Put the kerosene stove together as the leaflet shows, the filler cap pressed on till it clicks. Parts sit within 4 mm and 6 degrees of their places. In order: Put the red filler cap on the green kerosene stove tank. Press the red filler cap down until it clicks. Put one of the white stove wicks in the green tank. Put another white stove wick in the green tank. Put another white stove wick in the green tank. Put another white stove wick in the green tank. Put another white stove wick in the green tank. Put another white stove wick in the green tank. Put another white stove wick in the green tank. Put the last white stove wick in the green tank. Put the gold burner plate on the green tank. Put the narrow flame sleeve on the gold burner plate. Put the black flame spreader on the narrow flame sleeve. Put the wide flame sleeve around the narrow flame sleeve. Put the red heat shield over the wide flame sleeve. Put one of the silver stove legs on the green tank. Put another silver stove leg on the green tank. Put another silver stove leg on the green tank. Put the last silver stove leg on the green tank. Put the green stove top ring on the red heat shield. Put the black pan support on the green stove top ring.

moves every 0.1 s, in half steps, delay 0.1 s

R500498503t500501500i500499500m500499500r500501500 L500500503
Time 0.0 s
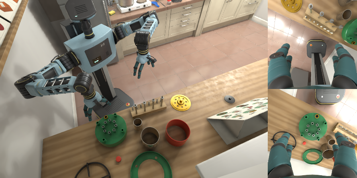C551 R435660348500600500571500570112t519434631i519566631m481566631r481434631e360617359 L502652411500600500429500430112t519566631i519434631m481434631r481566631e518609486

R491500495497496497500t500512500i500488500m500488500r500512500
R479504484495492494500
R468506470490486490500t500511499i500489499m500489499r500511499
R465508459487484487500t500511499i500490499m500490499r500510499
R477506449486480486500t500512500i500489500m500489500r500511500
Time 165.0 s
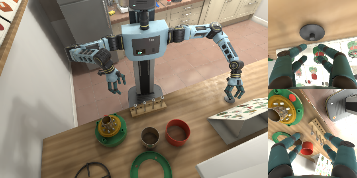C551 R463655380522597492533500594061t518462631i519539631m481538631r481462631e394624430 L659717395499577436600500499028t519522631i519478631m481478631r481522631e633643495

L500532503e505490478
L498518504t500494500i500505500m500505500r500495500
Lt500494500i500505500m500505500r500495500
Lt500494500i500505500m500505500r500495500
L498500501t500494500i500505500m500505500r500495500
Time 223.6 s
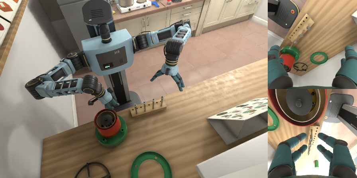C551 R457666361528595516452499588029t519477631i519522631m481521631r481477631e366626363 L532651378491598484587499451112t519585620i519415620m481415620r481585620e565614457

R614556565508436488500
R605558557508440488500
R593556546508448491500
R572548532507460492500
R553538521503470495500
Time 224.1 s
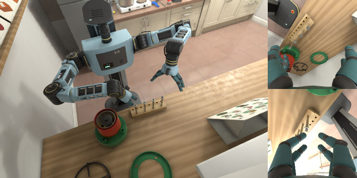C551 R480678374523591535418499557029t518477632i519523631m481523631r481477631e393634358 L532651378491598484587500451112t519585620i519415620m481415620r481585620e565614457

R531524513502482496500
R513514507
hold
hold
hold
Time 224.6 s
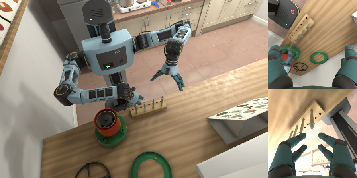C551 R486682376521590538412500548029t518477632i519523631m481523631r481477631e398636358 L532651379491598484587500451112t519585620i519415620m481415620r481585620e565614457

R499516498
R499534498
R499552498
R499558498
R498554501
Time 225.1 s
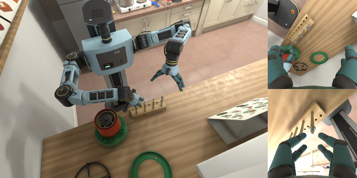C551 R486688376521590538412500548029t518477632i519523631m481523631r481477631e398638358 L532651379491598484587500451112t519585620i519415620m481415620r481585620e565614457

R498546501t500506500i500495500m500495500r500505500
R498530501
Rt500507500i500495500m500495500r500505500
Rt500506500i500495500m500495500r500505500
R497502500t500506500i500495500m500495500r500505500
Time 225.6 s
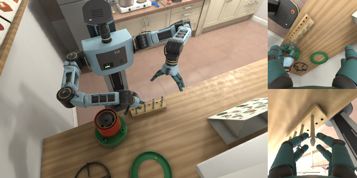C551 R486695376521590538412500548017t518484632i519518631m481518631r481482631e398642358 L532651379491598484587500451112t519585620i519415620m481415620r481585620e565614457

Rt500506500i500495500m500495500r500505500
Rt500506500i500495500m500495500r500505500
Rt500501499i500499500m500495500r500505500
Rm500495500r500505500
Rm500495500r500505500
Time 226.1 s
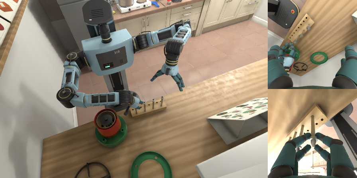C551 R486695376521590538412500548010t518489632i519515632m481511631r481489631e398642358 L532651379491598484587500451112t519585620i519415620m481415620r481585620e565614457

Rm500495500r500505500
Rt500503499i500494498m500496498r500504498
Rt500510496i500484494m500488494r500512494
R497490503t500516493i500476488m500480488r500520488
R497472503t500517491i500474486m500478486r500522486
R497454503i500474486m500478487r500522487
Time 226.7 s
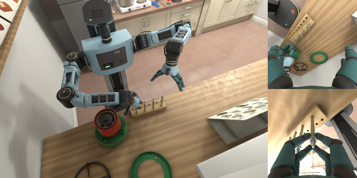C551 R486695376521590538412500548006t518490631i519513631m481505630r481495630e398642358 L532651378491598484587500451112t519585620i519415620m481415620r481585620e565614457

R498442501
R497438497t500516492
R497436490
R493438469500498500500
R493438444502496499500
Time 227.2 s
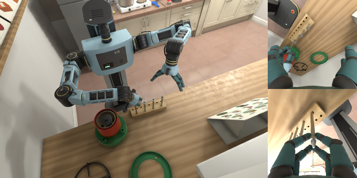C551 R486685375521590538412500548006t518491630i519513631m481505630r481495630e397638358 L532651379491598484587500451112t519585620i519415620m481415620r481585620e565614457

R487444418500494500500
R481452400500492500500
R468460387500490500500
R454468383500490500500
R440476378499492498500
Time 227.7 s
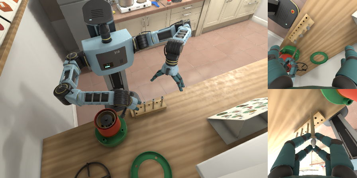C551 R483674357519590540410500544006t518491630i519513631m481505630r481495630e399634358 L532651378491598484587500451112t519585620i519415620m481415620r481585620e565614457

R429482380497492500500
R419488380497492500500
R411492387498492501500
R404496397498492501500
R397500411498492501500
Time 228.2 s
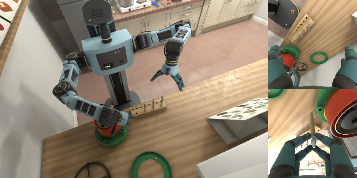C551 R470671336518590541408501540006t518491630i519513631m481505630r481495630e398632358 L532651378491598483587500451112t519585620i519415620m481415620r481585620e565614457

R389500433498492501500
R385502456498492501500
R384502480498492501500
R389504502
R403504517500494500500
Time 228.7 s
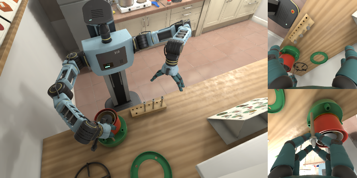C551 R449671323516590541406501535006t518491630i519513631m481505630r481495630e391632358 L532651378491598484587500451112t519585620i519415620m481415620r481585620e565614457

R422504522
R447502520501496502500e451496509
R470502514e475498504
Re493494503
hold
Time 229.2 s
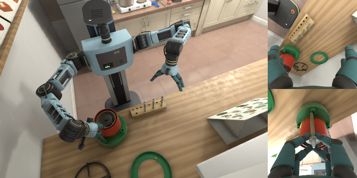C551 R435672325514590542405500532006t518491630i519513631m481505630r481495630e376633359 L532651378491598484587500451112t519585620i519415620m481415620r481585620e565614457

hold
hold
hold
R503506503501500504500 Le502492499
R505512503501500507500
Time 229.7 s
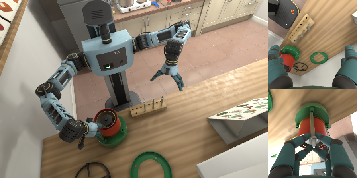C551 R434672326514590542405500532006t518491630i519513631m481505630r481495630e376632359 L532651378491598484587500451112t519585620i519415620m481415620r481585620e565615457

R505518503501500507500
R504522502
R501526502
R498530501
R498536501
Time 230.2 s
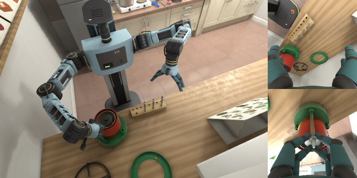C551 R435675326511590542405496532006t518491630i519513631m481505630r481495630e378632359 L532651378491598484587500451112t519585620i519415620m481415620r481585620e565614457

R498536501
R500528503
hold
hold
hold
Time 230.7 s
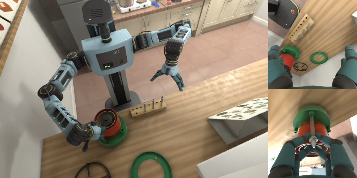C551 R435682326511590542405496532006t518491630i519513631m481505630r481495630e377635359 L532651378491598484587500451112t519585620i519415620m481415620r481585620e565614457

hold
Rt500512495i500479490m500483491r500517491
Rt500504498i500493497m500494497r500506497
Rt500499500i500501500m500501500r500499500
Rt500497500i500503500m500503500r500497500
Rt500495500i500505500m500505500r500495500
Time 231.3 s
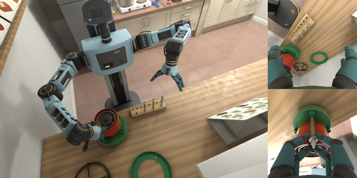C551 R435682326511590542405496532008t518490631i519514631m481506630r481494630e377635359 L532651378491598484587500451112t519585620i519415620m481415620r481585620e565614457

Rt500489500i500510499m500512500r500488500
Rt500492501i500506500m500512501r500488501
Ri500502500
Rt500499500
hold
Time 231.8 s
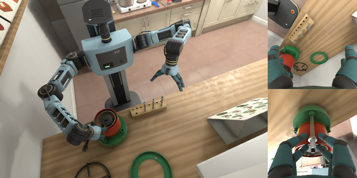C551 R435682326511590542405497532026t518479631i519522631m481519631r481481631e377635359 L532651378491598484587500451112t519585620i519415620m481415620r481585620e565614457

R498496501 Lt500496501i500506504m500505503r500494503
R498480501m500501500r500499500 L494502502500504500500t500490506i500512508m500511507r500488508
R498462501 L491506502498508501500t500490506m500511507r500488508
R500446503 L486510501498512501500t500488508i500512507m500510506r500487508
R498436504500502500500 L484512503497514503500t500488506i500513505m500513506r500487505
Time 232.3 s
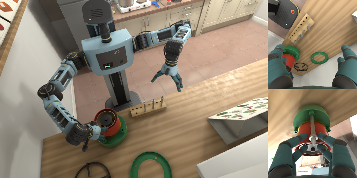C551 R435680325511590542405497532026t518479631i519521631m481521631r481479631e377634359 L532651378491598484586500449112t519577625i519424626m481423625r481576626e565614457

R495428509498510501500 L480516501497518503500t500487504i500513504m500513504r500487503
R488422517496522501500 L478518502495520504500t500488502i500510502m500511503r500490502
R481416528493536503500 L476520502495522504500t500487501i500514501m500513502r500486501
R475416533488548504500 L473520501494524502500t500488500i500513500m500514501r500487500
R474426534489552506500 L471520503495524504500t500489500i500512500m500512500r500488500
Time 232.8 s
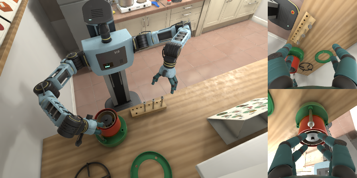C551 R434664328515591538410497544026t518479631i519521631m481521631r481479631e371628361 L528655378486598483579500438095t519555631i519444631m481442631r481555631e566616457

R473442527489552506500 L473522501495526504500t500489500i500512500m500511500r500489500
R470462517491554508500 L474522500495526504500t500489500i500512500m500511500r500488500
R465480505491558508500 L474522500495526504500t500489500i500512500m500511500r500488500
R461498496490564510500 L476520502495526504500t500489500i500512500m500511500r500488500
R454510488490568510500 L476520502497524505500t500488500i500512500m500511500r500488500
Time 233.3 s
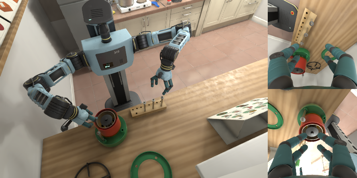C551 R429655331521595525430498571026t518479631i519521631m481521631r481479631e361625365 L523659378482597483568500427063t519539631i519460631m481458631r481539631e566617456

R452522482490568513500e456502525 L476520502497524505500t500488500i500512500m500512500r500488500
R450530476491568515500e462502523 L477520500497524505500t500494500i500507500m500512500r500495500
R451536471494568515500e471504518 L477518500497526505500t500495500i500505500m500506500r500494500
R449542469495570517500e475504517 L477518500497526505500i500504500m500506500
R450546466495570517500 L478518502497526505500t500495499i500506499m500506499r500493499
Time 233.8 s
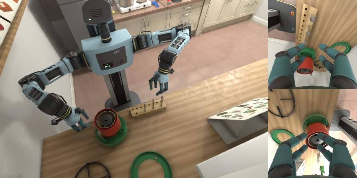C551 R420659327521597508469498595026t518479631i519521631m481521631r481479631e352626370 L518663378476596484555500416035t519525631i519474631m481473632r481526631e566619455

R448550465497568518500 L478518502497526505500t500499500i500502500m500503500r500498500
R449552462498568517500 L478518502497524505500t500501500m500501500
R449554459499568518500 L477518500497524505500r500501500e498500488
R448556457501568517500 L477520500497524505500
R450556458503566516500 L476520502497526505500
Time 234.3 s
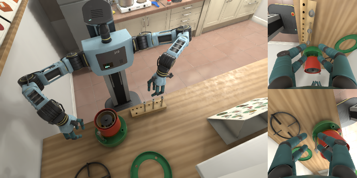C551 R410669319511599500516499599026t518479631i519521631m481521631r481479631e349628372 L514667378470594487539500408030t519523631i519477631m481477631r481522631e566621453

R455552464503558513500 L476522502499526506500
R463542470502548512500 L476522502499526506500
R475528482502530509500 L474522500499524506500
R488512492501516504500 L473522501498524507500
L470524501498524507500
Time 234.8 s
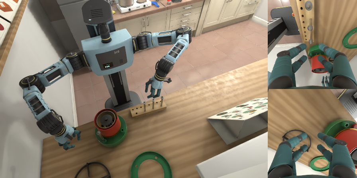C551 R401679312502600499552500586026t518479631i519521631m481521631r481479631e351629371 L509671378465593492523500403030t519523631i519477631m481477631r481523631e566622449

L471524503498526507500
L470526501499526506500
L470526501499524506500
L472524500499522506500
L472522500498520504500
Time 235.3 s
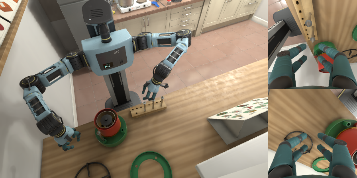C551 R401680311501600500554500584026t518479631i519521631m481521631r481479631e351629371 L502677378459591499504500400030t519523631i519477631m481477631r481523631e564624444

L476520502498516504500
L478518502500514503500
L481516502500512503500
L483514501500512503500
L486512501500510503500
